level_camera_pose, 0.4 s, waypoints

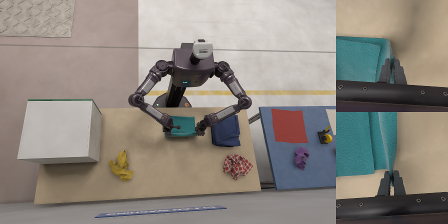R 184 1739 413, 10 99 -14, 4 -15 -99, 6. L 442 1739 424, -8 99 -15, 4 -15 -99, 7. Base. Camera 2686, 10 94 33, 99 -10 0
R546935353510599486504485401006 L611935356492599485504485401007 B500500500

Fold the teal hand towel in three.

R545934370510597477504477403008 L610934372492597477504477403008
